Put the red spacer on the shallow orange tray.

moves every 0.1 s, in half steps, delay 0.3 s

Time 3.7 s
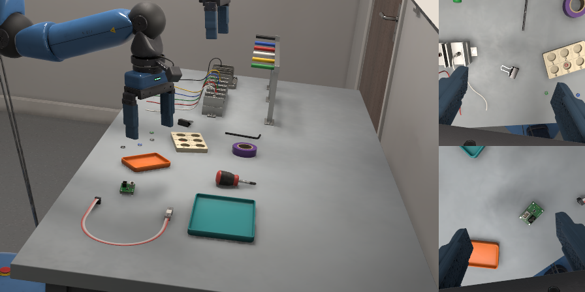C519 R474629615510600501437507423094e395590640 L506599738512599495470499405094e425571750

hold
R500504500 L500504500
R500518500e500518500 L500518500e500518500
R500536500e500536500 L500536500e500536500
R500546500e498544500 L500548500e498546500
R500548500e498542500 L500548500e498544500
R498544500e498542500 L500544500e498542500
R498534500e500540500 L500534500e502540500
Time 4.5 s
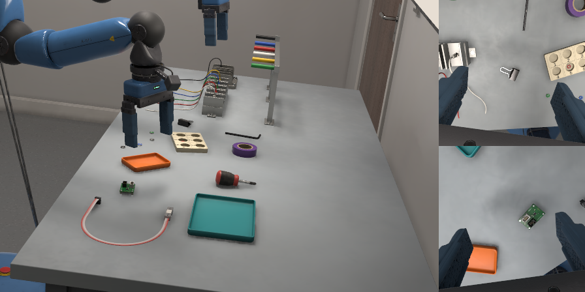C519 R474634615510600501437507423094e395594640 L506605738512599495470499405094e425575750

R500520500e502532498 L498518500e504530500
hold
hold
L500500500
hold
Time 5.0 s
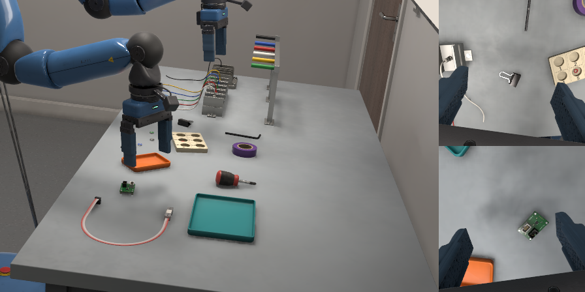C519 R474644615510600501437507423094e395606640 L506614738512599495470499405094e425586750

hold
R503500514506520502500
R508500533512544503500
R512500549516564505500
R516498559519580509500
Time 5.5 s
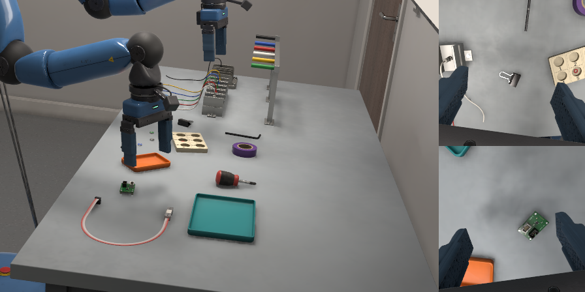C519 R474644615510600501436507424094e395605640 L506614738512599495470499405094e425585750

R519498568521590514500
R521498574521594518500
R520498576521596520500
R520498578520596522500
R520500578518596525500
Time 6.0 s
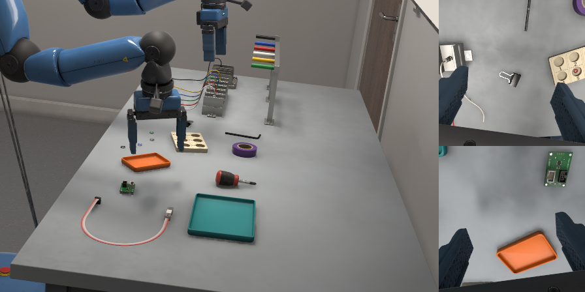C519 R478644631505599513401507486094e399604642 L506614738512599495470499405094e425585750

R520498576518594527500
R520500576516594531500
R521500574516594533500
R521502572515592535500
R519504572513592539500
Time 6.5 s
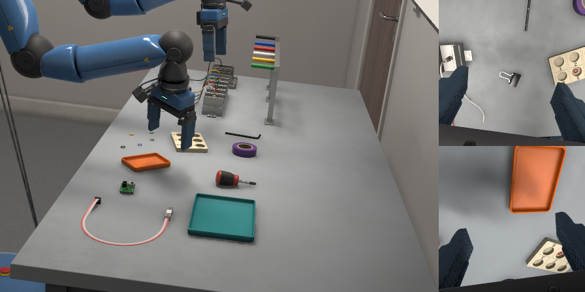C519 R484643652500596527429481568094e405602645 L506614738512599495470499405094e425585750

R519504570513590541500
R519506568513588543500
R517510565511588547500
R515512561508586549500
R514514555508582549500
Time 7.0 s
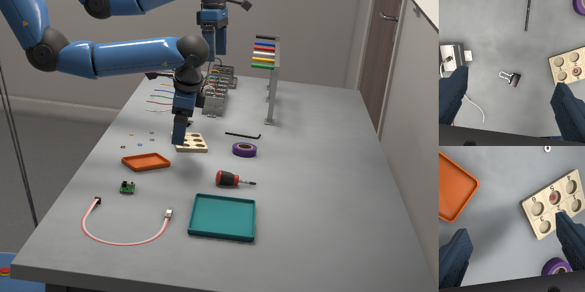C519 R490645674494590542525460588094e413598650 L506614738512599495470499405094e425586750

R512514549507576547500
R511516541505566544500
R510514533505556538500
R504512522504542528500
R503508514503528520500
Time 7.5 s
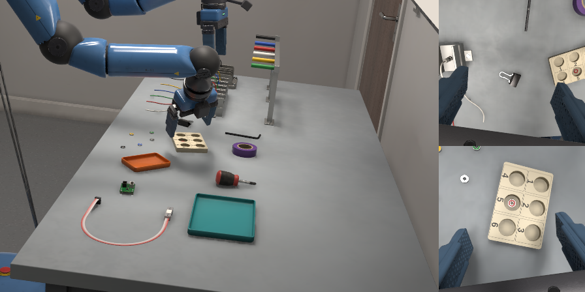C519 R493648688490584553587481546094e418594652 L506614738512599495470499405094e425586750

R502504506501514510500
R500500502
hold
hold
R502516496
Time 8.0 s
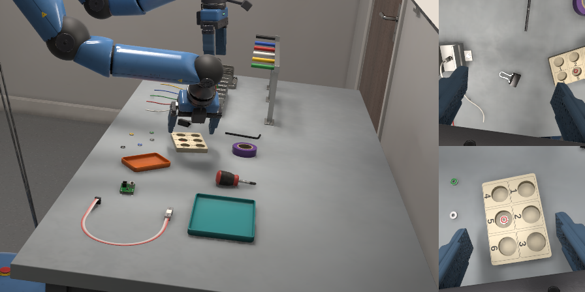C519 R494651692489581558598500519094e422592653 L506614738512599495470499405094e425586750

R504532494
R504534496
R502530498
R500524498
R500516498
R500508500
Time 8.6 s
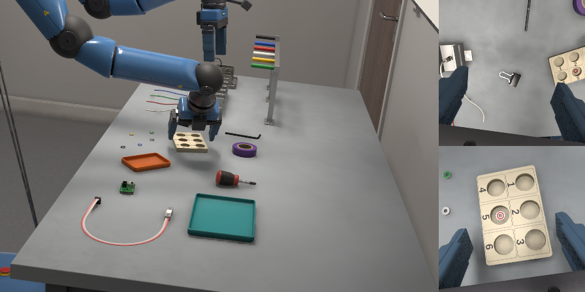C519 R495656692489581558598500519094e424590653 L506614738512599495470499405094e425586750

hold
hold
hold
R498498500500500500460
R498498500500500500460
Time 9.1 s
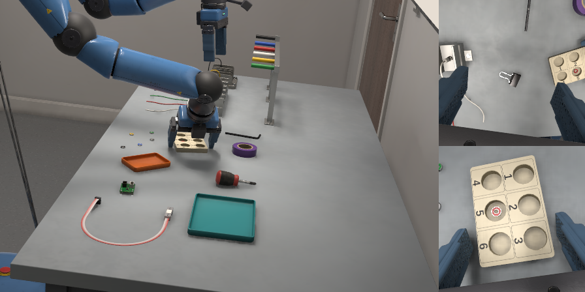C519 R495660691489581558598500519094e425589653 L506614738512599495470499405094e425586750

R500500500500500500460
hold
R500500500500500500460
R500500500500500500490
R500492500500500500490
R500480500500498498490
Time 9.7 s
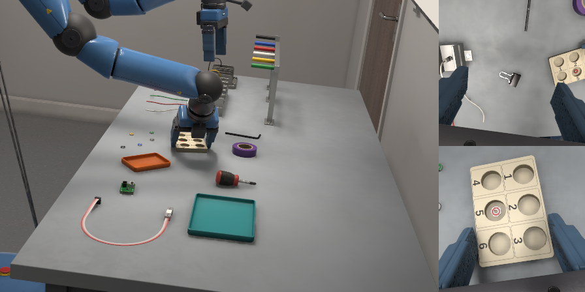C519 R495660691489581558598500519079e425589653 L506614738512599495470499405094e425585750

R500466498499496492500
R498452496499494482500
R497448492500490474500
R495452486500488470500
R494462477500488468500
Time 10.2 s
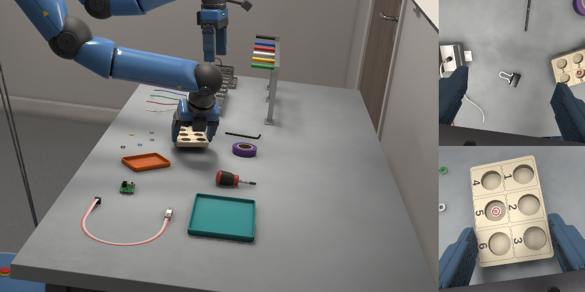C519 R495655691492582557598495521079e423591653 L506614738512599495470499405094e425586750

R490474471501488466500
R488480467499486466500
R487482463498486468500
R485482459500488468500
R483482457501488466500
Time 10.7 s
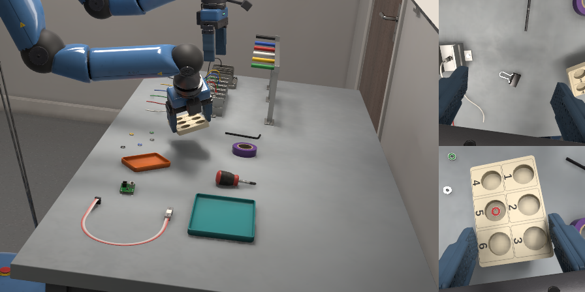C519 R493645685510582557589466532079e409600651 L506614738512599495470499405094e425585750

R483484453499488466500
R483484453499488466500
R483484453499488466500
R483486455498488468500
R483486457500488468500
